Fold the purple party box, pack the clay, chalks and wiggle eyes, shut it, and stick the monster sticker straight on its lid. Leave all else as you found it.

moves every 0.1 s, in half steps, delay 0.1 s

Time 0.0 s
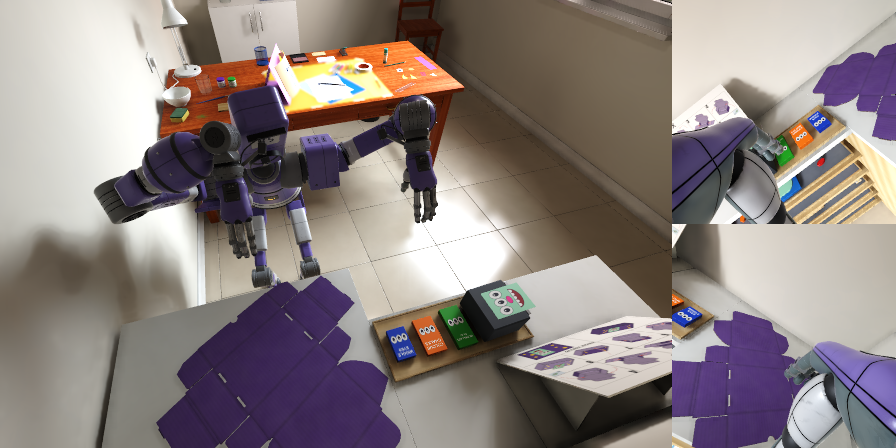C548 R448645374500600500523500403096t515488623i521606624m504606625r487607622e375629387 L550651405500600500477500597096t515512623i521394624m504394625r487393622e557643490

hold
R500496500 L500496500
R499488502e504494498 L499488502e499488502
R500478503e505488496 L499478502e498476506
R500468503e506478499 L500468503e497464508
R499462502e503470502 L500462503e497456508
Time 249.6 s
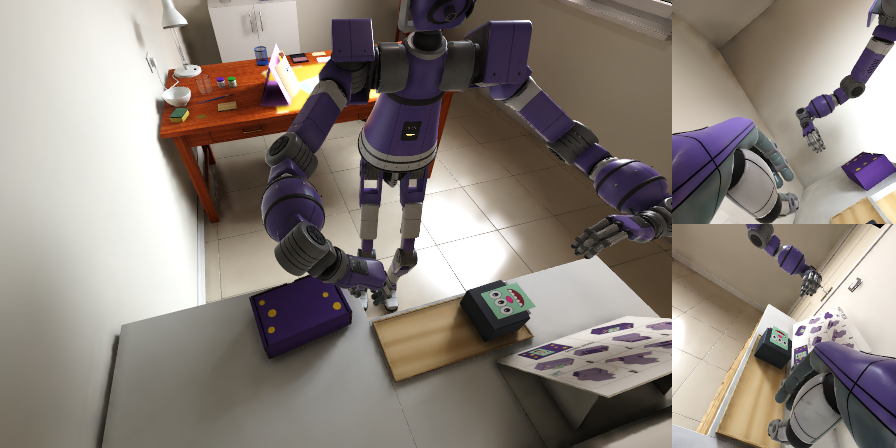C548 R515651338508600501599492510020t515530624i521564626m504564625r487565622e474613402 L639647363427564476561577520014t515468624i521439625m504439625r488438622e664631443

hold
hold
hold
R500508500e503510500 L500506500e494512498
R500526500503500500500e505540496 L500524500503500500500e485540494
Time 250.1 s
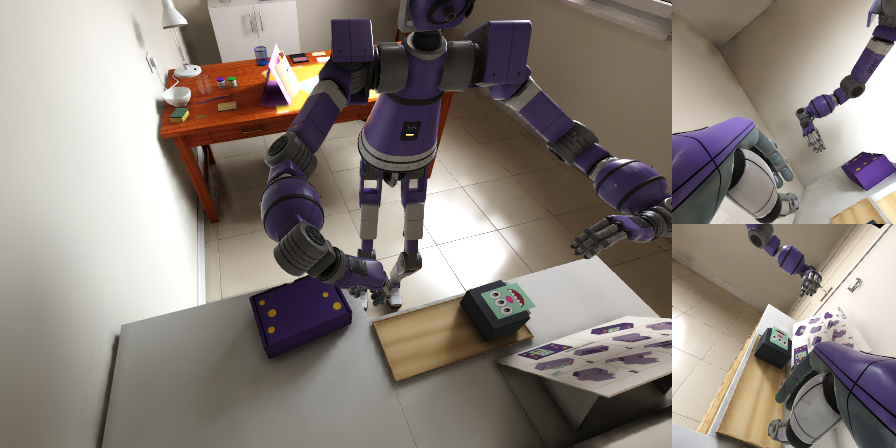C548 R515651338509600501599491510020t515530624i521564626m504564625r487565622e474613402 L639647363427564476561577520014t515468624i521439625m504439625r488438622e664631443

R502546501e503570492 L500544500e482570491
R502556501503500500500e499586494 L499554502502500501500e479584492
R500550500500500500500e499580494 L500550500e480580490
R500544500e499572494 L500546500500500500500e483572490
R500534500e498564493 L500536500e489564492
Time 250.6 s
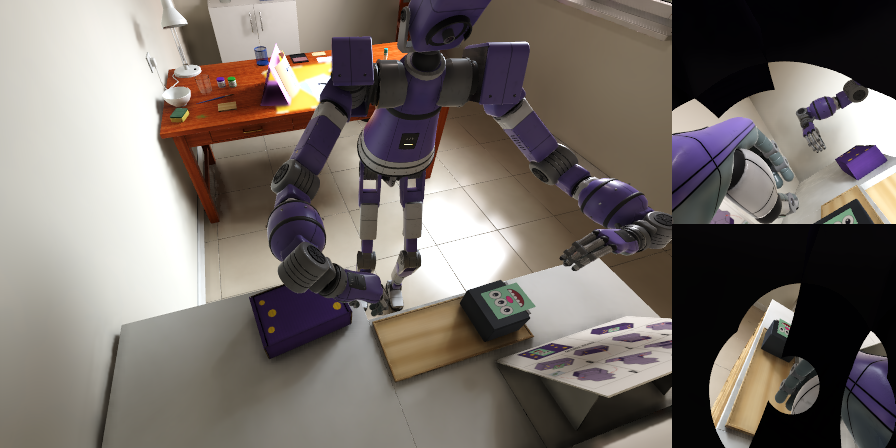C548 R515664338509600503599491510020t515530624i521564626m504564625r487565622e474630401 L639659363427565477561576522014t515468624i521439625m504439625r488438622e659648441

R500526497497500500500e498558493 L501528498e492558491
R498526499e499558494 L500528500497500500500e490560490
R500518500e502552491 L498520499e490558490
R501502498498500499500e503530492 L498504499497500500500e489536487
L501496498e492510491
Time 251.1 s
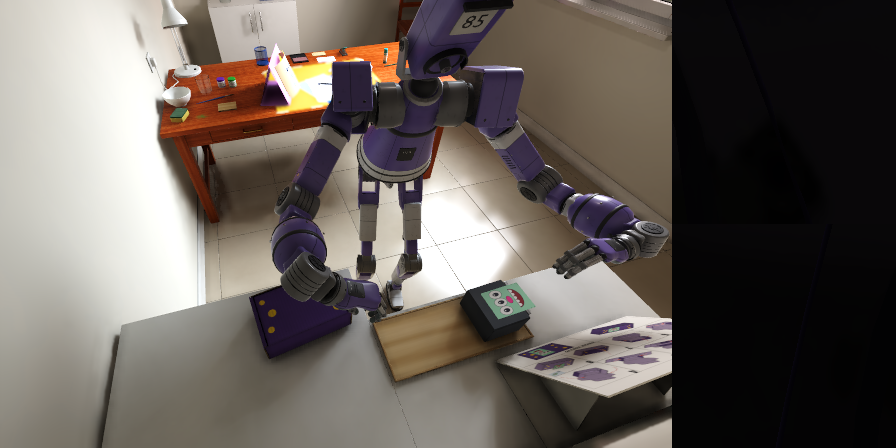C548 R515672338509600501599491510020t515530624i521564626m504564625r487565622e474647399 L639667363427564476561577521014t515468624i521439625m504439625r488438622e656665439

hold
hold
hold
hold
Lt500504501i500494502m500498501
Lt500516503i501481504m500488503r500508495
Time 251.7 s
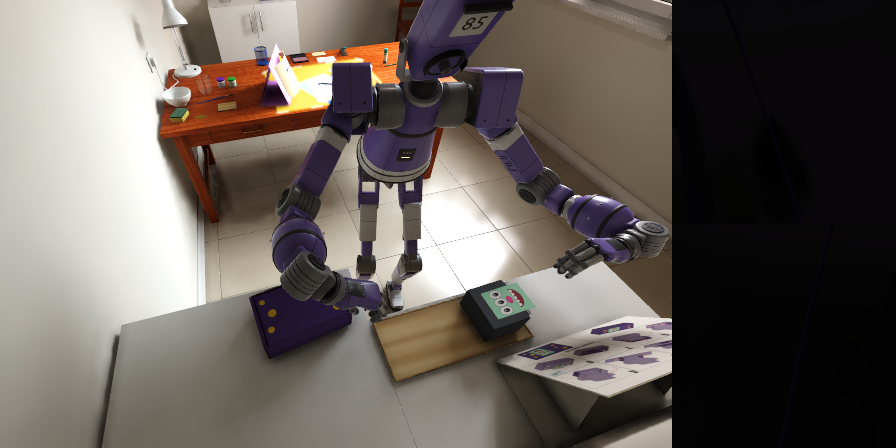C548 R515671338509600501599491510020t515530624i521564626m504564625r487565622e474648399 L639667363427564476561577520014t515468624i521439625m504439625r488438622e655666438

Lt500531501i502466501m501476503r502522475
Lt501536499i502465498m502464501r502521458
L500500500t500530496i502474495m502472499r502511453
Li501487497m501478497r500500472
Lt500507498r500499489
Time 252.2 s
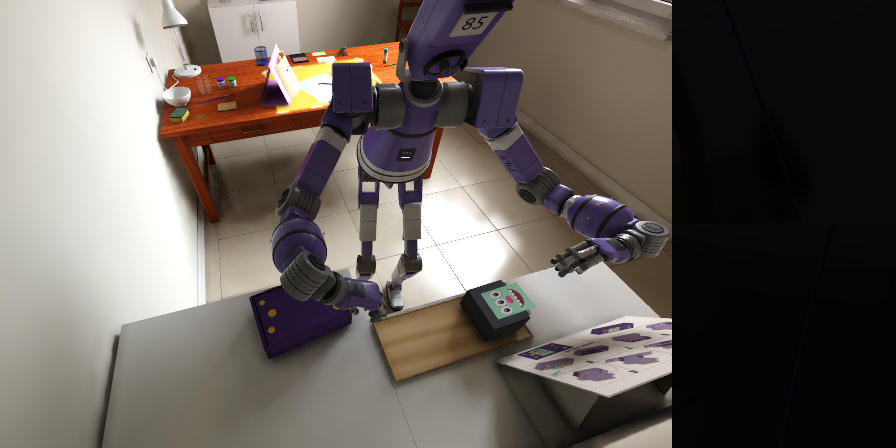C548 R515671338509600501599491510020t515530624i521564626m504564625r487565622e474648399 L639667363427564476561577520089t515505625i523399626m506404628r490462580e655666438

Lr500499496
Lr500500497
hold
Le521488513
Le539474524
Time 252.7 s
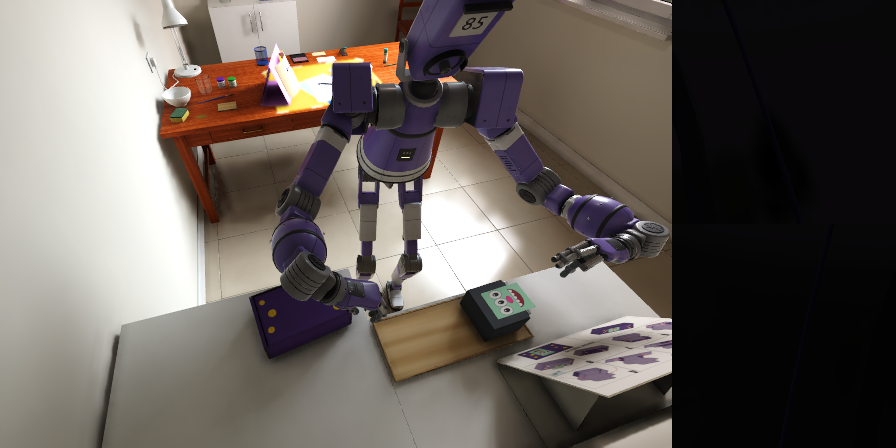C548 R515671338509600501599491510020t515530624i521564626m504564625r487565622e474648399 L639667363427564476561577520096t515512623i524394624m506393626r490460566e655666438

Le541466525
Le539462521
L500500500e537460517
Le534462515
hold
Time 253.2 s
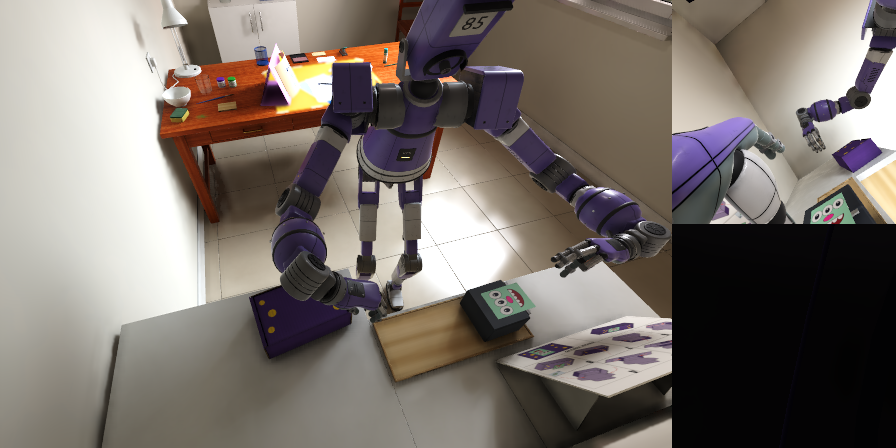C548 R515671338509600501599491510020t515530624i521564626m504564625r487565622e474648399 L639667363427564476561577520096t515512623i524394624m506393626r490460566e665657444

hold
hold
hold
L492536497498500506500t500498501i500502501m500503500e488514493
L485570494496500512500t500492501i500508501m500509500e473532483
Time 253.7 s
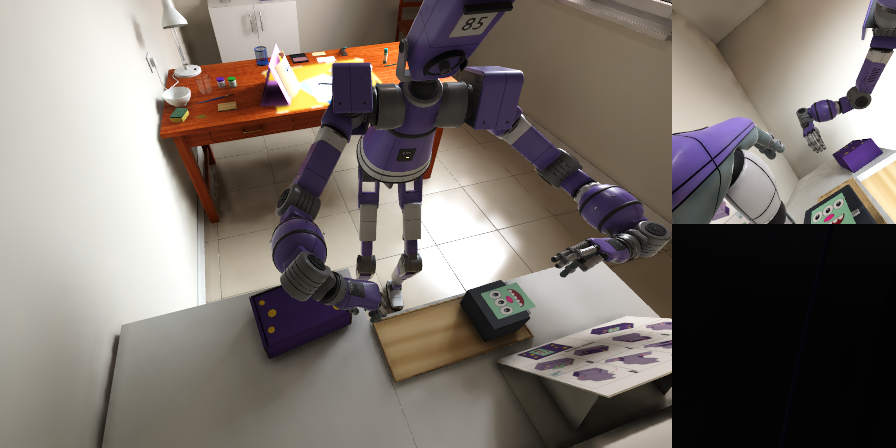C548 R515671338509600501599491510020t515530624i521564626m504564625r487565622e474648399 L639666363427564476561577520096t515512623i524394624m506393626r490460566e668655445

L482578491495500514500t500489501i500512501m500512500e465538477
L480570493496502512500t500488501i500510500m500511500
L480560493497502510500t500488500m500511500
L485548494498500506500t500488500i500507499m500512500
L491528496t500488500i500510500m500512500
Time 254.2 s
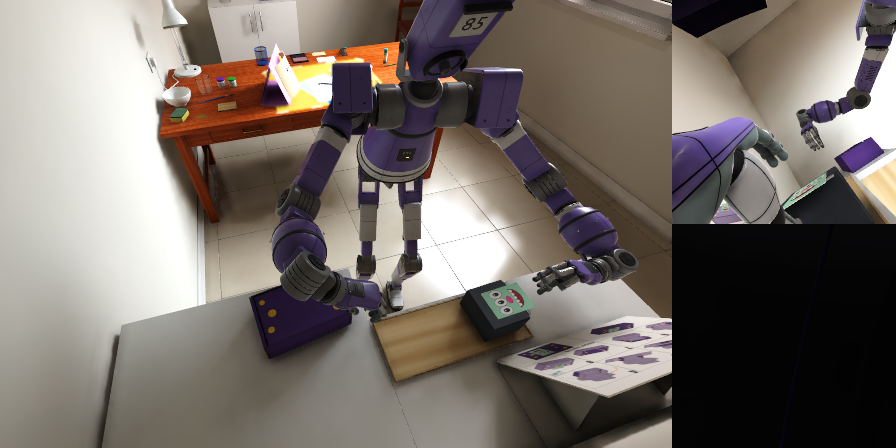C548 R515671338509600501599491510020t515530624i521564626m504564625r487565622e474648399 L633686361420553474551584517072t515496625i523408626m506410626r490460566e659663439

L496510499500500500500t500488500i500511500m500512500
Lt500489500i500511500m500512500
Lt500491500i500511500m500513500
Lt500491500i500512500m500506500
Lt500498500i500506500m500505500
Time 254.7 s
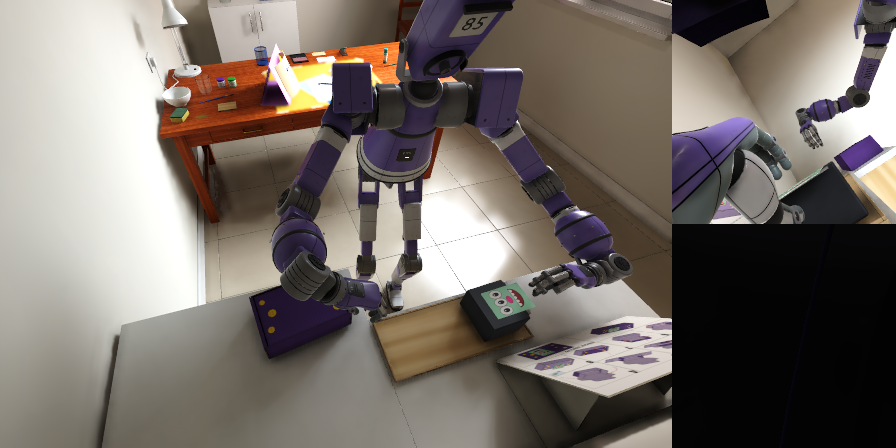C548 R515671338509600501599491510020t515530624i521564626m504564625r487565622e474648399 L633688361419553474550585516037t515480625i523426626m506429626r490460566e657664437

Lt500497500i500505500
Lm500502499
L502498501t500492498i500505499m500504498r500500499
Lt500499500i500501500m500501500r501500500
L500500500t500499500r500500501
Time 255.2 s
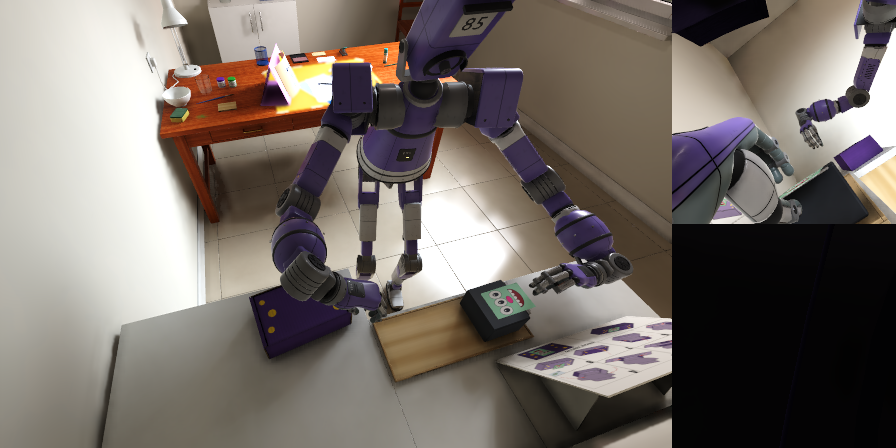C548 R515671338509600501599491510020t515530624i521564626m504564625r487565622e474648399 L633688361419553474551585516024t515473624i523434625m506434624r490460566e657664437

Lr500500501
L492502497m500499500
L480506493
L472508491
L469506492
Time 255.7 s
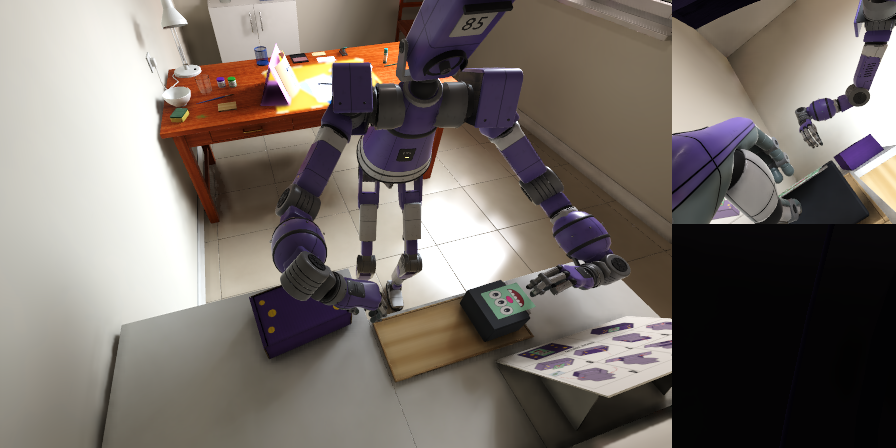C548 R515671338509600501599491510020t515530624i521564626m504564625r487565622e474648399 L630689360419553474551585516026t515474624i523433626m506433625r490460566e656665437

L470502490
L473500490
L480500493
L490500497
hold
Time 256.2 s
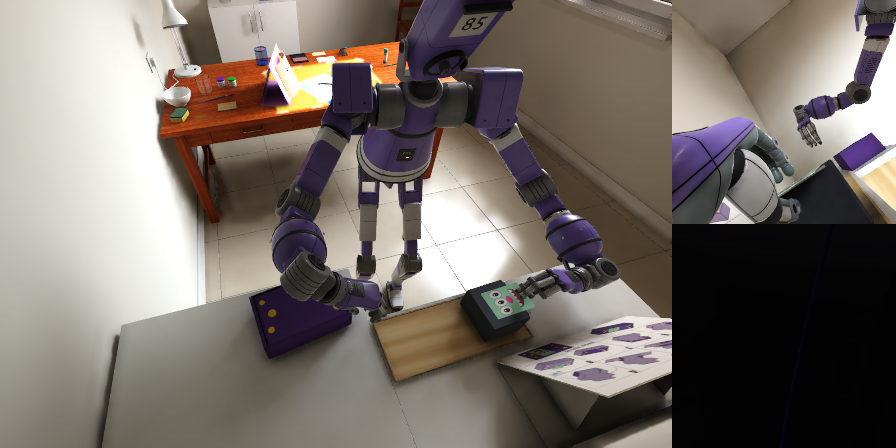C548 R515671338509600501599491510020t515530624i521564626m504564625r487565622e474648399 L623689358419553474551585517026t515474624i523433626m506432625r490460566e654667437

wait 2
Lt500495500i500506500m500505500
hold
Lt500495500i500506500m500505500
Lt500496500i500506500m500505500
Lt500496500i500506500m500505500
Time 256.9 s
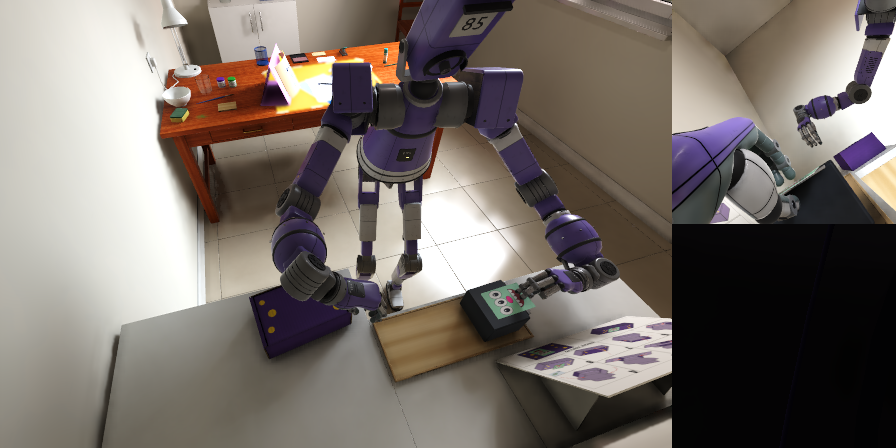C548 R515671338509600501599491510020t515530624i521564626m504564625r487565622e474648399 L623689358419553474551585516016t515469624i523439626m506437625r490460566e654667437

Lt500496500i500507499m500505500
Lt500496500i500507499m500505500
Lt500496500i500506500m500505500
Lt500496500i500500499m500505500
Lt500494500i500499499m500505500
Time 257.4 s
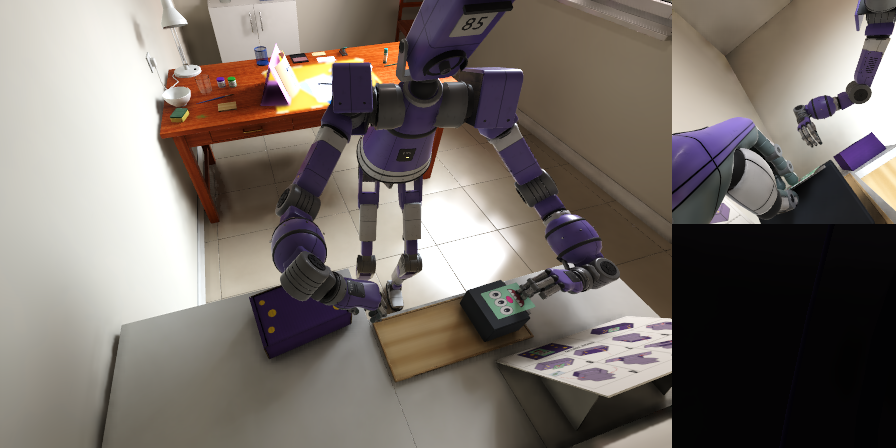C548 R515671338509600501599491510020t515530624i521564626m504564625r487565622e474648399 L623689358419553474550585516004t515465625i524446626m506445625r490460566e654667437

Lt500496499i499505499m500501499
Lt500493498i499507499m500503498r500500497
L498500499t500494497m500504497
L500494500r500500497
L500486500t500492497i499503499m500501499r500500497
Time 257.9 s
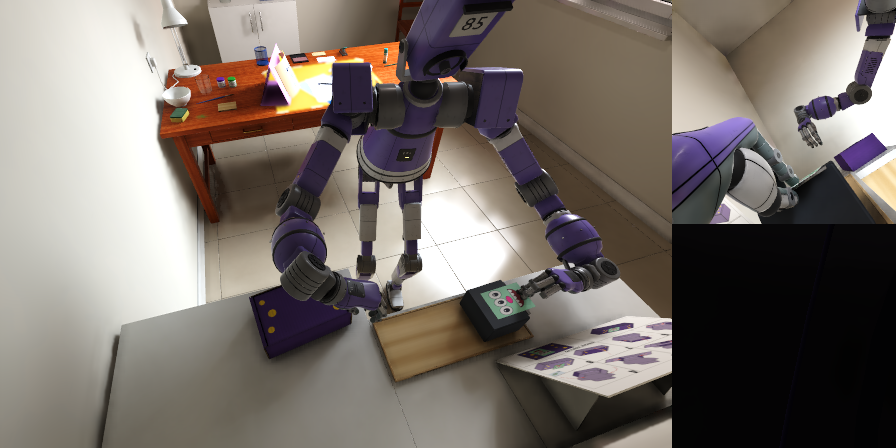C548 R515671338509600501599491510020t515530624i521564626m504564625r487565622e474648399 L623689358419553474550585516001t515464625i524449626m506447625r490460564e654667437

L500478500r500500497
L502468501t500495499r500500497e516490512
L502458501r500499498e519488511
L503448500499500502500e516488512
L500444500499500504500t501496499m499502500r500499499e515490511
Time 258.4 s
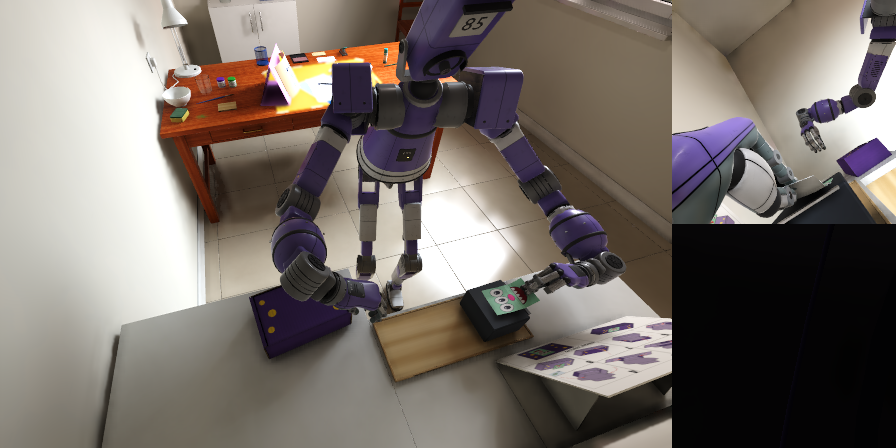C548 R515671338509600501599491510020t515530624i521564626m504564625r487565622e474648399 L623682358420553474551585517000t515462624i523451625m507447624r490460560e657666440

L498442499498500506500e512490507
L494440498497500508500
L488436496496500512500
L478438493495500516500
L478450493495500516500
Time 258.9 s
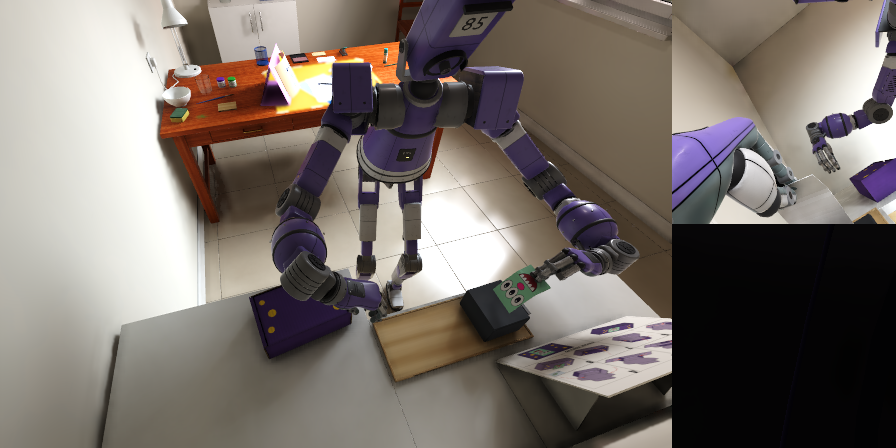C548 R515671338509600501599491510020t515530624i521564626m504564625r487565622e474648399 L622665357416548473545588515000t515462624i523451625m506448625r490459559e659664441

Lm500502499
L498496499
hold
hold
L472494501509488487500
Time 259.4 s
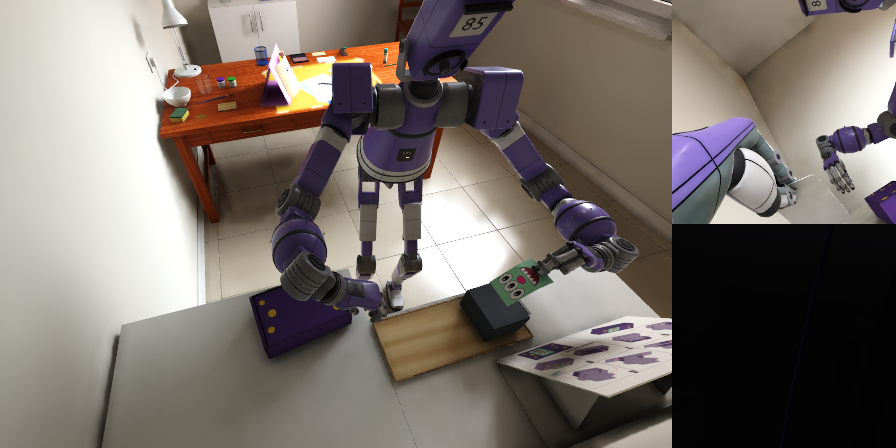C548 R515671338509600501599491510020t515530624i521564626m504564625r487565622e474648399 L619658356413541472539591513000t515462624i523451625m506448625r490459559e658665440

L443488503519476474500
L433486503521472471500m500503498
L432486502523470472500
L432486502524470471500
L433488503521472471500
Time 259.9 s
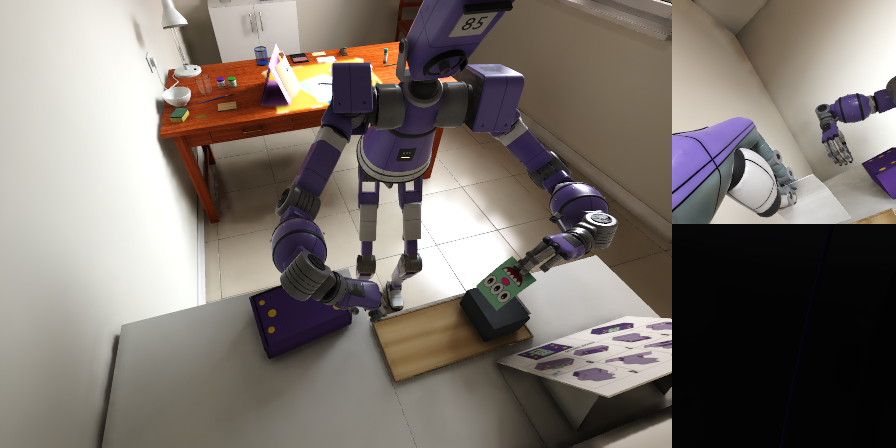C548 R515671338509600501599491510020t515530624i521564626m504564625r487565622e474648399 L606656356430563465552578536000t515462624i523451625m506448624r490459559e666659449

L442488502518476476500
L453488503514480481500
L455490504514480481500
L446490503517478477500
L437488498520474473500
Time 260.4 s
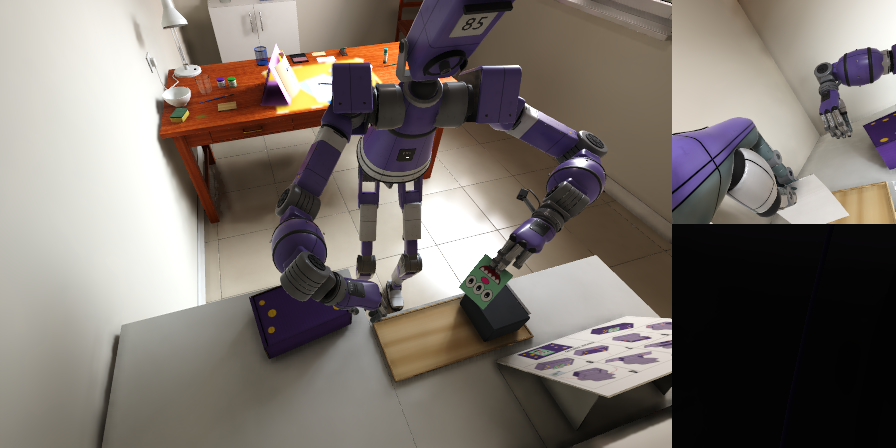C548 R515671338509600501599491510020t515530624i521564626m504564625r487565622e474648399 L591655357455582465557556560000t515462624i523451625m506448624r490459559e675639443

L434486496517468473500
L434490496512468477500
L436496500498470486500
L435504504484470495500
L438510507470470503500
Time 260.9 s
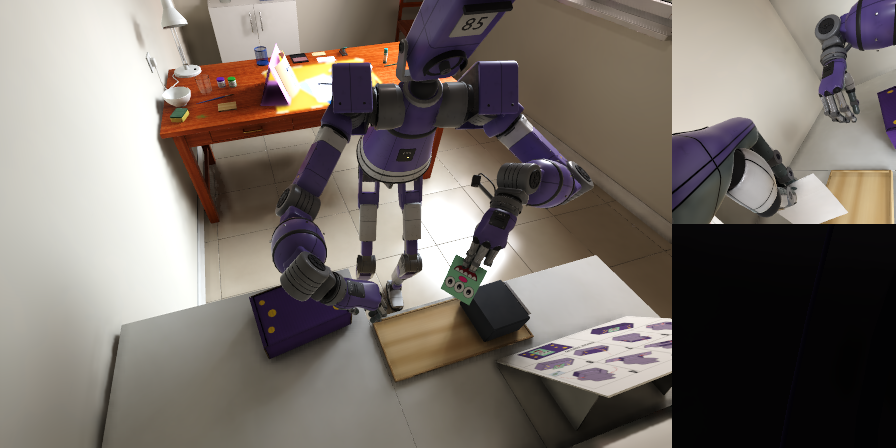C548 R515671338509600501599491510020t515530624i521564626m504564625r487565622e474648399 L574653356482593467547538579000t515462624i523451625m506448624r490459559e657650419

L438512507465472507500e423566493
L435514507462472507500e416568500
L435514504462472507500
L434516506462472507500
L434516506462470507500
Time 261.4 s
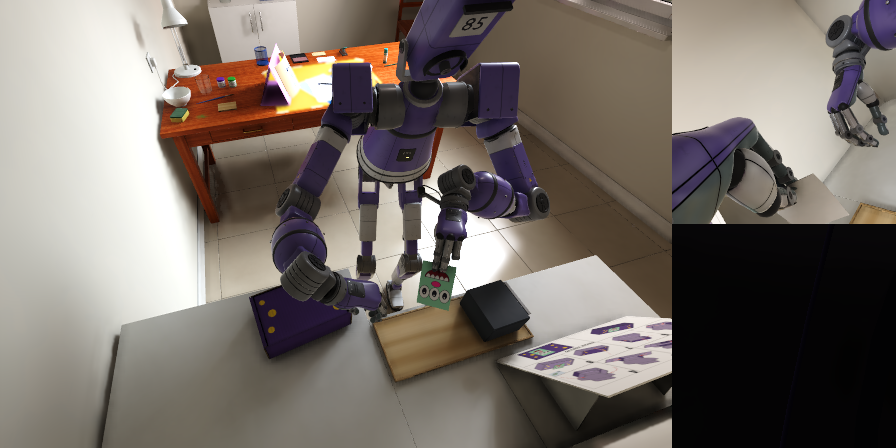C548 R515671338509600501599491510020t515530624i521564626m504564625r487565622e474648399 L557655356490577437523564574000t515462624i523451625m506448624r490459559e635668417

L435516504462472507500e408540517
L433516503462472507500e409528513
L436514503462470507500e407520511
L438514504464474506500e410510511
L459508505476484502500e441504506
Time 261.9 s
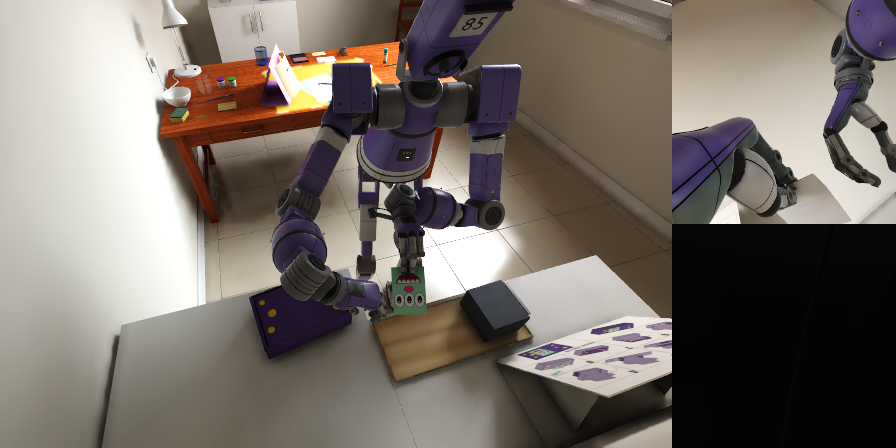C548 R515671338509600501599491510020t515530624i521564626m504564625r487565622e474648399 L540658357506550414499586550000t515462624i523451625m506448624r490459559e609678421

L486502502492494501500
L501500498
hold
hold
hold
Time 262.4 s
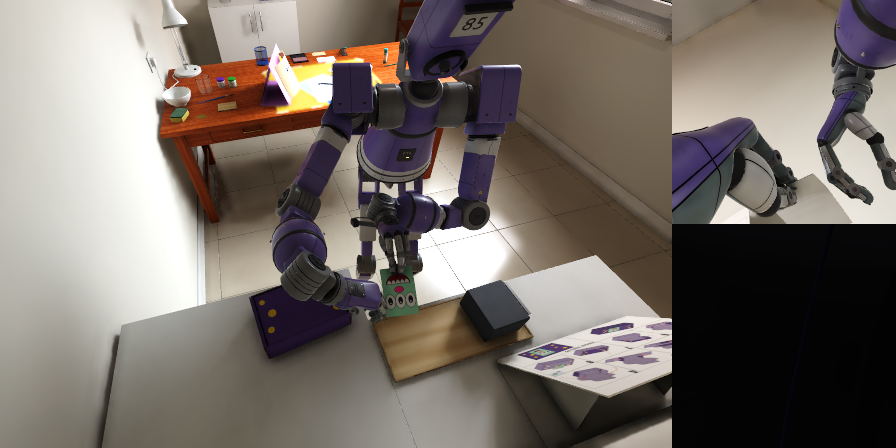C548 R515671338509600501599491510020t515530624i521564626m504564625r487565622e474648399 L535659357512541409495591540000t515462624i523451625m506448624r490459559e601679422

B500499500
B500497501
B499494503
B498490504
B498487505
B497484507
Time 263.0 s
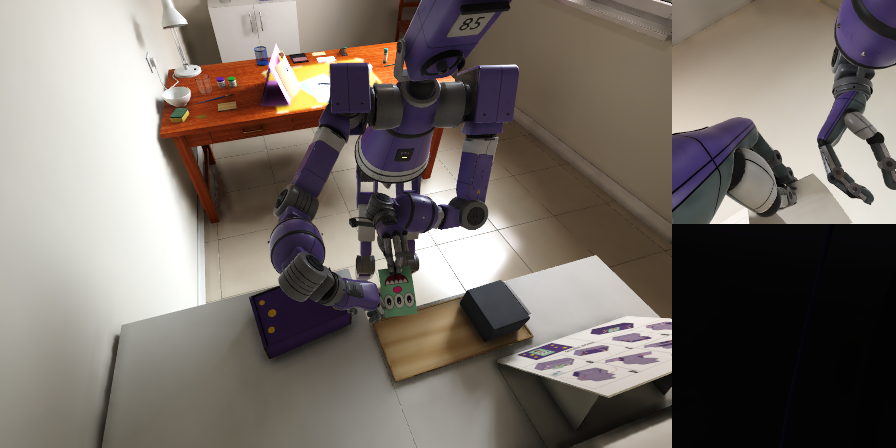C548 R514671338509600501599491510020t515530624i521564626m504564625r487565622e472648399 L533659357513541410494591541000t515462624i523451625m506448624r490459559e599679423

B497481508
B497478509
B496475510
B496472512
B496471513
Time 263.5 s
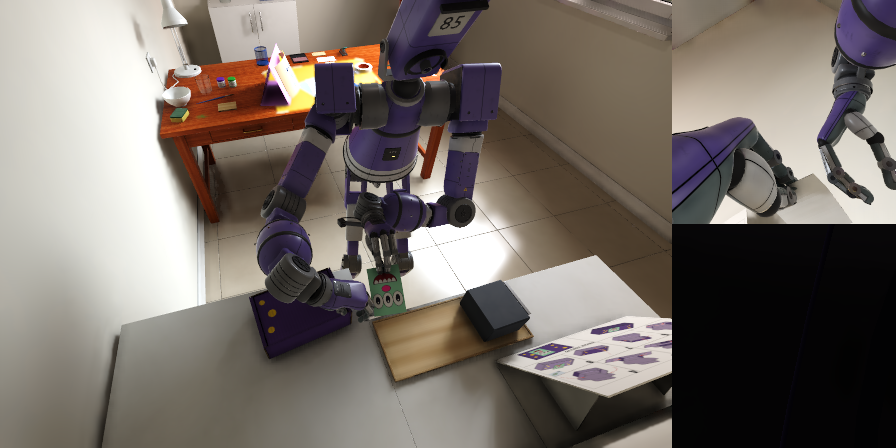C548 R507671338509600501599491514020t515530624i521564626m504564625r487565622e464648397 L526659358515541410493591540000t515462624i523451625m506448624r490459559e590679425

B495469513
B495466514
B495465515
B494464515
B494463515
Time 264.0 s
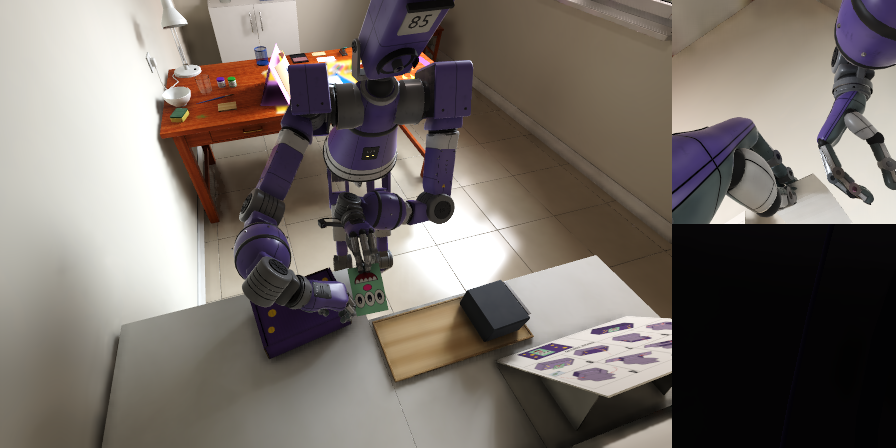C548 R498671338509600502598491518020t515530624i521564626m504564625r487565622e450648394 L515659358520541411491591540000t515462624i523451625m506448624r490459559e574679429

B495463516
B495462516
B494461516
B494462516
B494462516
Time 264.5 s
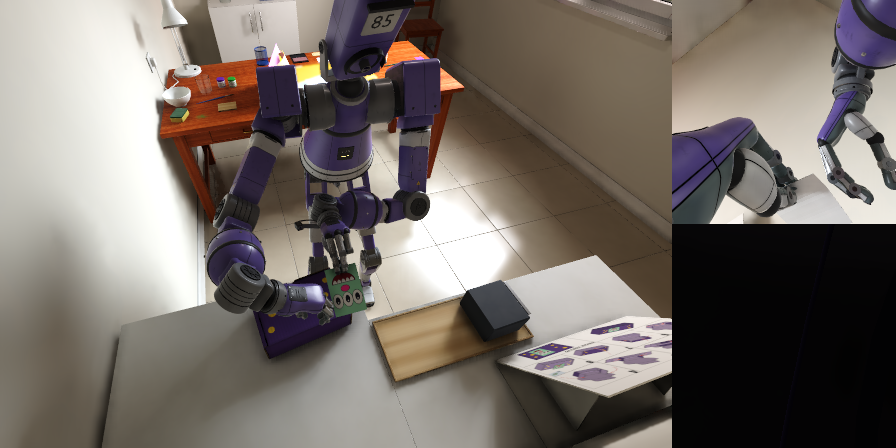C548 R485671336509600502597491524020t515530624i521564626m504564625r487565622e434648390 L502659358525541412489591539000t515462624i523451625m506448624r490459559e556679432

B494463516
B495465515
B495466514
B495467514
B495469513
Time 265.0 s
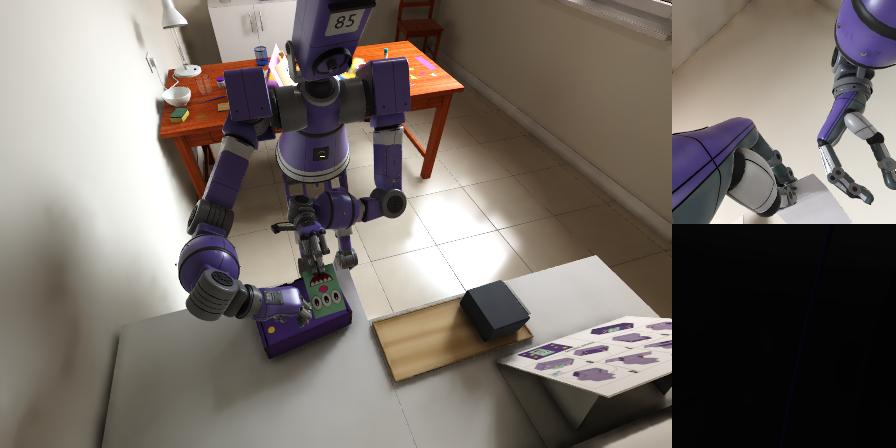C548 R472671334509600503595491530020t515530624i521564626m504564625r487565622e420648385 L487659357531541414486591539000t515462624i523451625m506448624r490459559e538679435

B496471512
B496474511
B496477510
B497479509
B498482508
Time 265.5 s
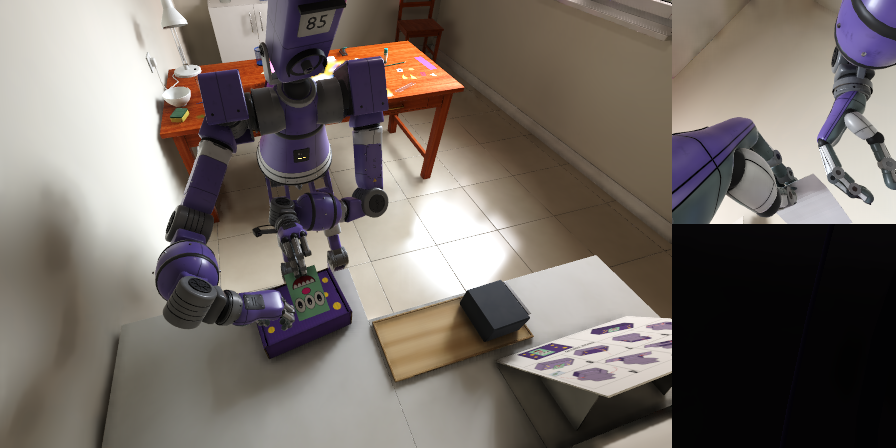C548 R463671332509600503593491535020t515530624i521564626m504564625r487565622e408648381 L477659356535541416485591538000t515462624i523451625m506448624r490459559e525679435

B498485506
B498488505
B498492504
B499495502
hold
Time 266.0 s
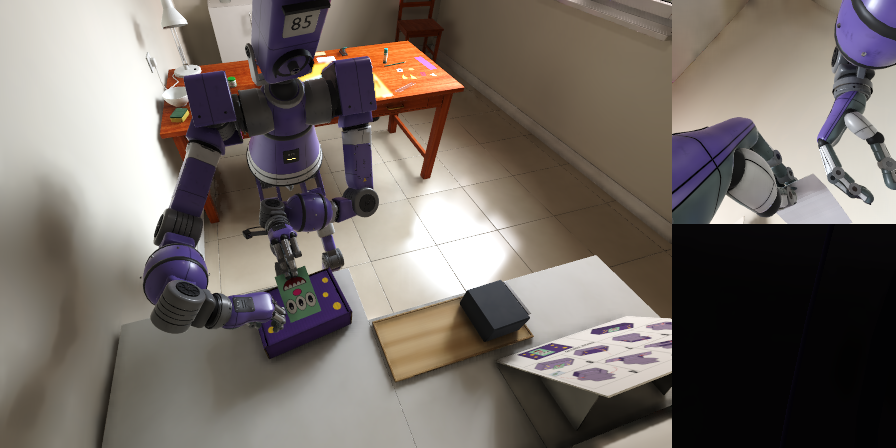C548 R459671331508600503593491537020t515530624i521564626m504564625r487565622e403648378 L472659355537541416484591538000t515462624i523451625m506448624r490459559e518679436

hold
hold
hold
hold
hold
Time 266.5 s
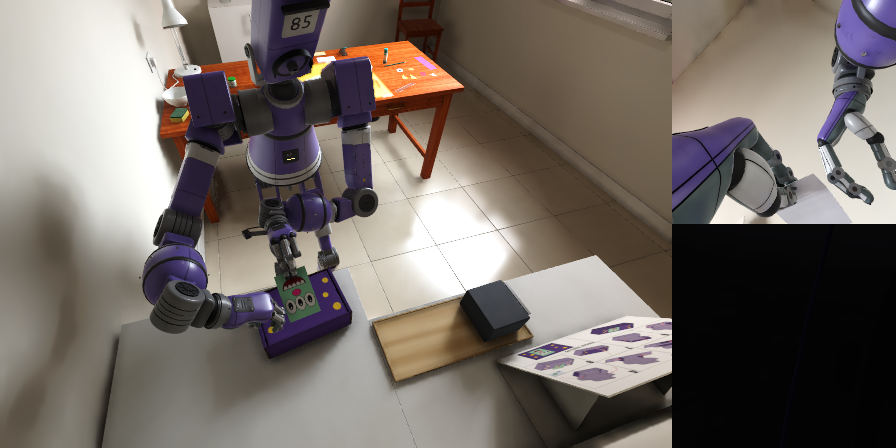C548 R459671331508600503592491537020t515530624i521564626m504564625r487565622e403648378 L472659355537541416484591538000t515462624i523451625m506448624r490459559e518679436

hold
R460502498498518506500 L506518502492500497500
R424504496497536515500 L512536501485500494500
R431502496496532512500 L507544500486502495500
R457500498498520506500 L504546501492502497500
R481500499 L506548499497500498500
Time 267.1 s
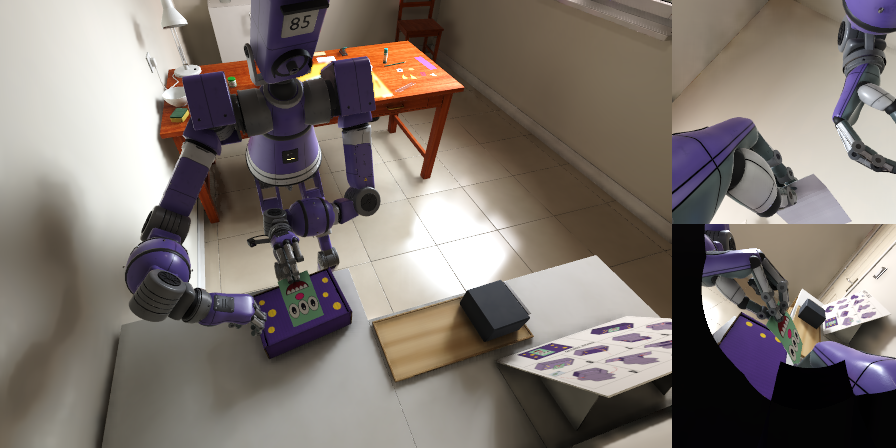C548 R446672330502600500598498519020t515530624i521564626m504564625r487565622e392650382 L473665355537533413487594530000t515462624i523451625m506448624r490459559e520680438

R494502498500502503500 L503548500
L500532500
R500500500500500500500
hold
hold
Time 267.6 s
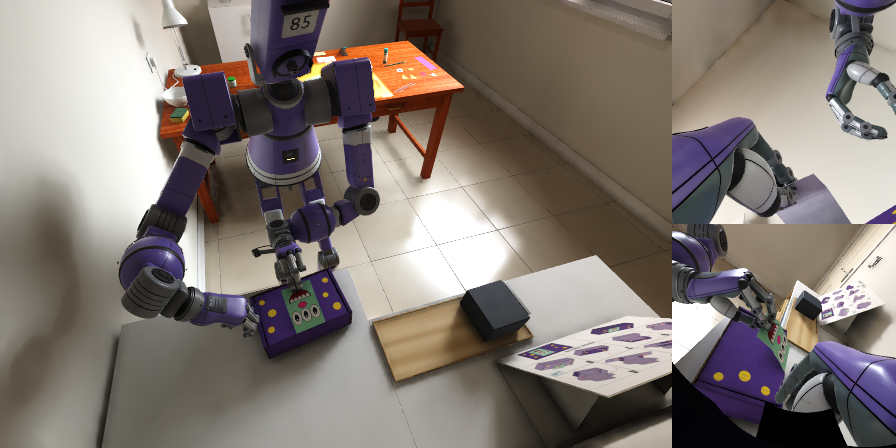C548 R444672330500600500599500515020t515530624i521564626m504564625r487565622e390650383 L474674355538531413488595529000t515462624i523451625m506448624r490459559e520681440

hold
hold
R502498501
hold
hold
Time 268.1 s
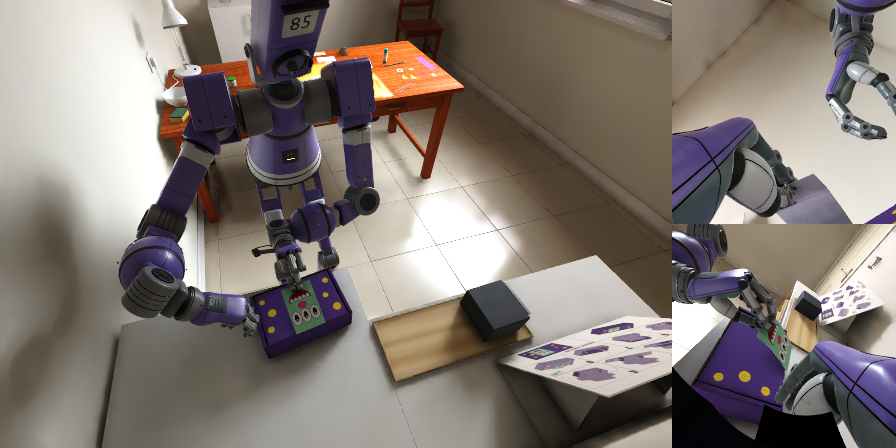C548 R444672330500600500599500515020t515530624i521564626m504564625r487565622e390650383 L474674355538531413488595529000t515462624i523451625m506448624r490459559e520681440

hold
L497514508496500499500e498500499
L493528517492500497500e495502504
L490532520492500497500
L491528518492500497500
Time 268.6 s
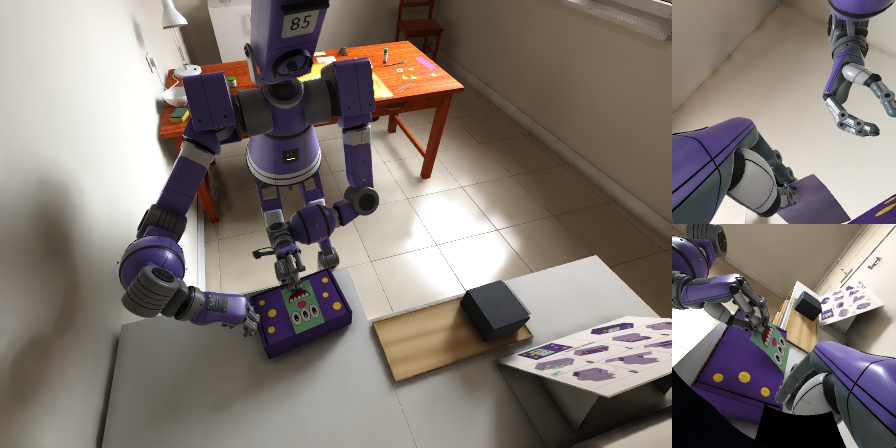C548 R444672330500600500599500515020t515530624i521564626m504564625r487565622e390650383 L473677356538528412489596526000t515462624i523451625m506448624r490459559e519681440

L491528518494500498500
L493526517495500496500
L493524517497500498500
L492522514496500499500
L496514509
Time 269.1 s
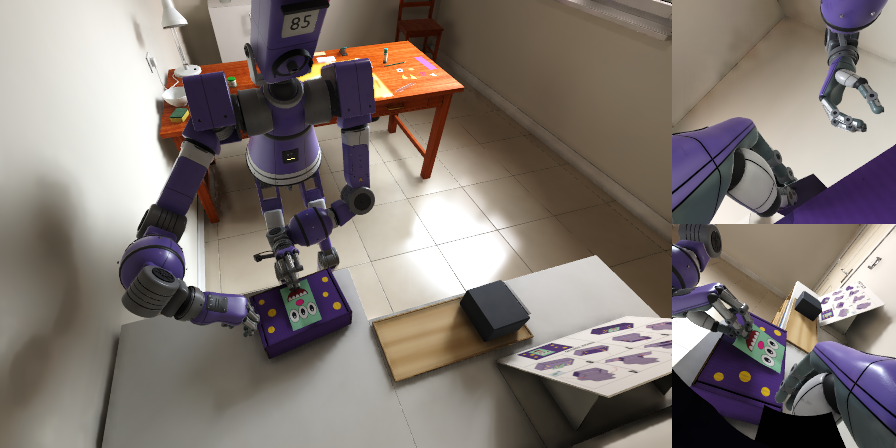C548 R444672330500600500599500515020t515530624i521564626m504564625r487565622e390650383 L471685362539522410491598520000t515462624i523451625m506448624r490459559e517683443

hold
hold
L500502500
R505502504
R537508517497492500500 L500500500500498500500
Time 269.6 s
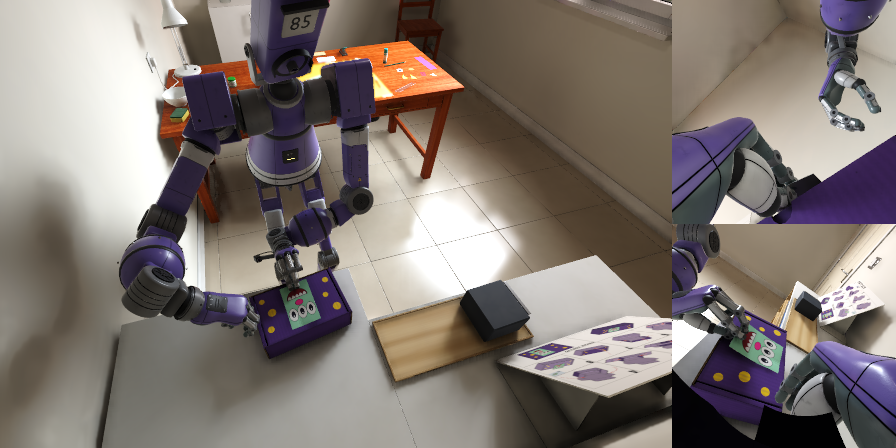C548 R444672330500600500599500515020t515530624i521564626m504564625r487565622e390650383 L471686362539521410491598519000t515462624i523451625m506448624r490459559e516683444

R572516533494484501500 L498500499
R590518543494480501500 L498500499500498500500
R588518542494480501500 L497500500500496500500
R588520542494480501500
R582522540494482501500
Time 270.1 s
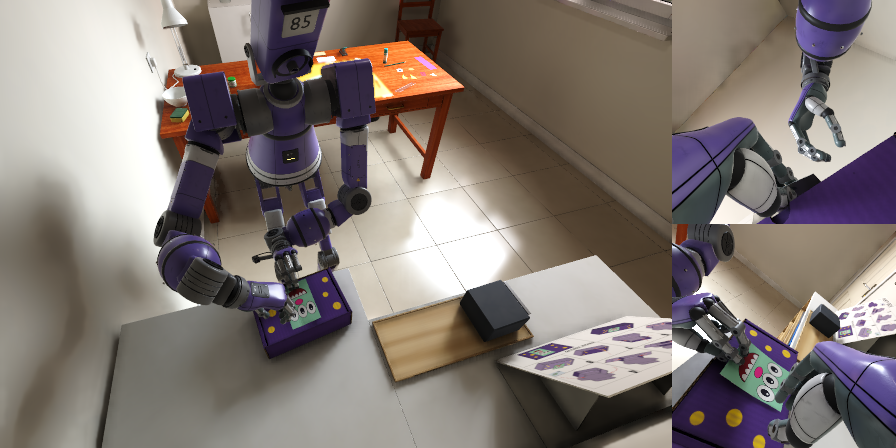C548 R464676340499600495595502530020t515530624i521564626m504564625r487565622e399654383 L470686363541521411491598519000t515462624i523451625m506448624r490459559e514683444

R568528533496484499500 L500500500500498500500
R546536522498490499500
R523538512500494500500
R508536503
R502532501
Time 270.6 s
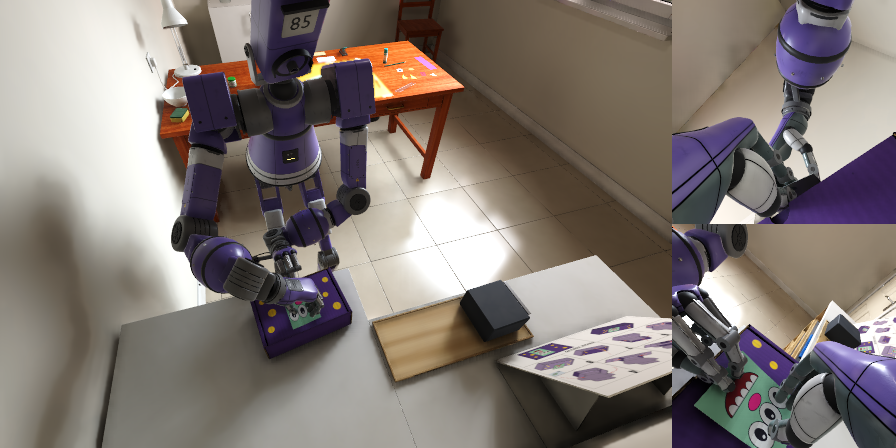C548 R478685346499600493592504540020t515530624i521564626m504564625r487565622e408659384 L470686363542521412491598519000t515462624i523451625m506448624r490459559e513683444

R499526502
R498516499
Ri500501500 Li500502499m500499500
hold
Ri501503500
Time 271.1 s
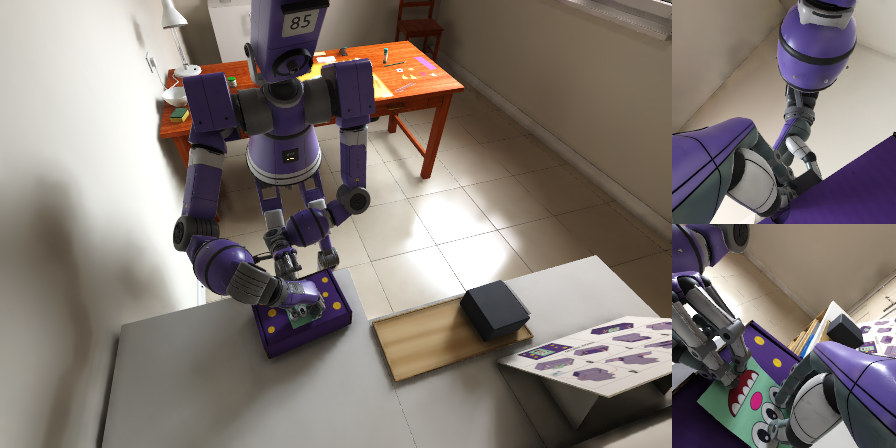C548 R478688346501600493591502540019t515529624i521562625m504564625r487565622e408660385 L470686363542521412491598519000t515463624i524451625m506449624r490459559e513683444

Lt500496499i499500500
R496512499i501503501 L500498497503500500500t500499500i499500500
Ri500503502 L500496497504500501500t500501500i500499500
Ri500504502 L501496498506500502500i501498501m500499500
L500496500508500503500t501502500i501496501m500498500
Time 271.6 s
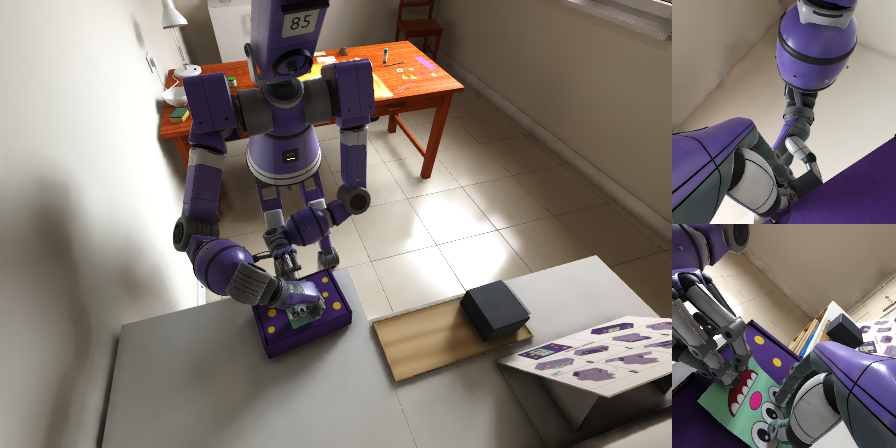C548 R478688346501600493592502540019t515529624i521563625m504564625r487565622e408660385 L470686363542523412490597521000t514465625i523452625m506448624r490459559e513683444

L500496500508500503500i501495501m500497500
Ri500505502 L500498500505500504500t500505500i500491501m500494501r500500501
L500496500505500504500t500508499i501485501m500490501r500501504
Ri500506502 L500496500506500502500t500508499r500501505
L498496503506500502500t500506499i501489500m500494501r500501505
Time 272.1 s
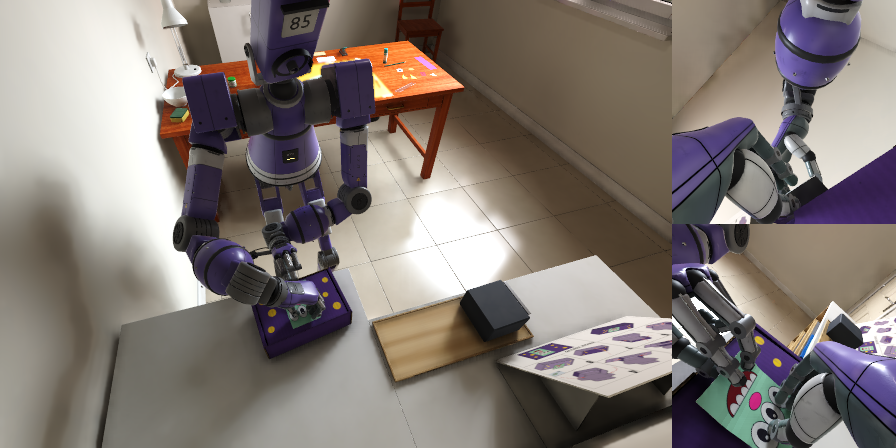C548 R478688346501600493592502540019t515529624i521563625m504564625r487565622e408660385 L470685363541529414487596526012t515471625i523446627m506442624r490459560e514684445

L494494508506500502500t500503499i500495499
Ri501507501 L491494513505500504500r500500502
L491492516505500504500t501500499i500500499
L489490519t502498499
Ri500507502 L490492517503500502500t502497499e499502502
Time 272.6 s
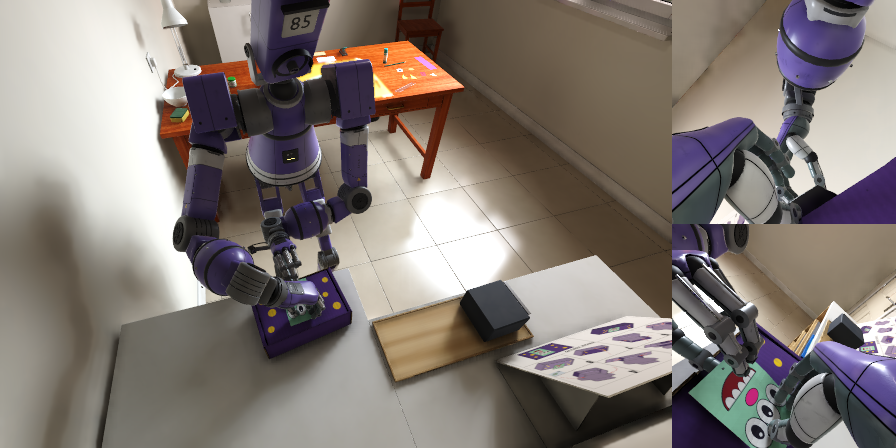C548 R478688346500600493591502541019t515529624i522563625m504564625r487565622e408660385 L469683365541535416485594531027t514478624i524436625m506436625r490460566e514684446

L487492518503500502500t502496500
Ri499506502 L488490516503502502500t501495500
L491492513503502502500t501495500
Lt501495499
hold
